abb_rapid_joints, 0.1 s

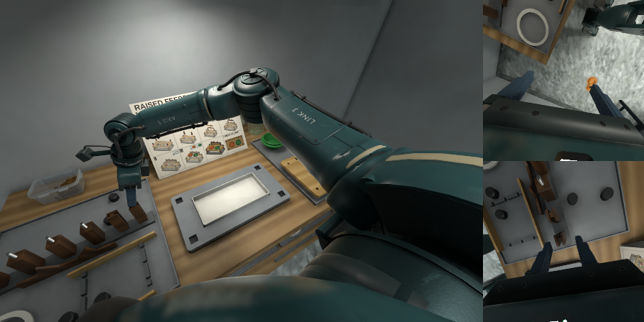R joints 95 11 -109 72 -71 59 -27, 532 29 131, 3 30 -95, 99 -14 -1, 45. L joints 117 104 -86 133 106 -115 132, 237 409 283, 1 0 -100, -98 -18 -1, 110. Torso joints 405. Base. Head -35 42. Camera 98 -48 540, 61 -43 -67, -58 -82 0
T_ROB_R: MoveAbsJ [95.4,11.4,-108.7,72.4,-70.7,59.1,-26.8], vmax, fine, tool0;
T_ROB_R: g_MoveTo 45.5;
T_ROB_L: MoveAbsJ [116.5,104.3,-86.4,132.9,105.9,-115.4,132.1], vmax, fine, tool0;
T_ROB_L: g_MoveTo 110.0;
Set_torso [405.2];
Set_base [0.0,0.0,0.0];
Set_head [-35.4,42.0];

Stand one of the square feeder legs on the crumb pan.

T_ROB_R: MoveAbsJ [94.8,8.6,-107.6,69.7,-70.7,58.3,-26.3], vmax, fine, tool0;
Set_base [0.0,0.2,0.0];
